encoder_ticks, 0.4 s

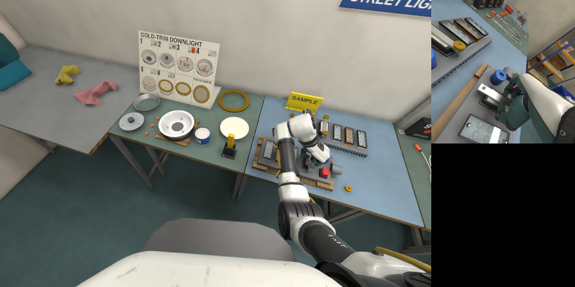R joints 25 4 70 -33 -102 100, 462 -372 56, 0 0 -100, -28 -96 0, 6, tips 18 32 107, 19 60 108, 6 45 62, -10 43 56, -22 42 51. Torso joints 437. Base. Camera 65 1 709, 57 4 -82, 7 -100 0
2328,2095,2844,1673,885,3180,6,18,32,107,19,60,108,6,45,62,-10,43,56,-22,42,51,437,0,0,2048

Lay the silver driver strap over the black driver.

2328,2096,2844,1673,884,3181,12,18,26,107,18,65,108,6,45,63,-10,44,56,-22,42,51,437,0,0,2048
